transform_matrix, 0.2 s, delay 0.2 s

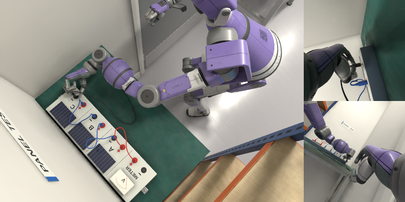R 381 -126 52, 55 61 -57, 38 42 82, 11, tips 18 29 106, 18 66 108, 6 44 74, -10 40 66. L 718 257 68, 13 92 -36, -99 9 -14, 0, tips 14 -35 106, 19 -55 108, 7 -45 62, -10 -43 56. Base. Camera 347 594 1123, 1 -29 -96, -100 -2 -1
right matrix: -0.741 0.383 0.551 0.381 0.671 0.424 0.608 -0.126 0.000 0.820 -0.572 0.052; gripper: 0.011; thumb: 0.018 0.029 0.106; index: 0.018 0.066 0.108; middle: 0.006 0.044 0.074; ring: -0.010 0.040 0.066
left matrix: 0.093 -0.987 0.134 0.718 -0.372 0.091 0.924 0.257 -0.924 -0.136 -0.358 0.068; gripper: 0.000; thumb: 0.014 -0.035 0.106; index: 0.019 -0.055 0.108; middle: 0.007 -0.045 0.062; ring: -0.010 -0.043 0.056
base: 0.000 0.000 0.000

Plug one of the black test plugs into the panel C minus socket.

right index: 0.017 0.066 0.108
left matrix: 0.090 -0.987 0.132 0.717 -0.371 0.090 0.924 0.257 -0.924 -0.133 -0.358 0.059; thumb: 0.019 -0.060 0.090; index: 0.024 -0.031 0.088; middle: 0.007 -0.046 0.062
